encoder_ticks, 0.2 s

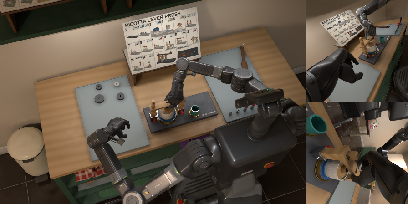R joints 73 -8 -83 39 125 -86 -151, 433 171 152, 1 65 -76, -100 2 0, 17, tips 15 24 124, 15 67 126, 7 45 63, -10 43 56, -22 42 51. L joints -15 55 35 99 105 -85 -40, 326 434 203, -2 -37 -93, -77 60 -23, 16, tips 15 -25 124, 15 -68 126, 6 -43 74, -10 -40 66, -22 -39 59. Torso joints 368. Base. Camera -404 583 1708, 48 -19 -86, -35 -94 1
2879,1956,1101,2497,3467,1071,331,17,15,24,124,15,67,126,7,45,63,-10,43,56,-22,42,51,1873,2670,2452,3172,3244,1080,1591,16,15,-25,124,15,-68,126,6,-43,74,-10,-40,66,-22,-39,59,368,0,0,2048

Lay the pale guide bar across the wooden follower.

2879,1954,1101,2494,3467,1070,329,15,15,24,124,15,67,126,7,44,63,-11,43,56,-21,41,51,1873,2670,2452,3171,3244,1080,1590,19,15,-23,124,15,-70,126,6,-43,75,-10,-40,66,-22,-39,59,368,0,0,2048
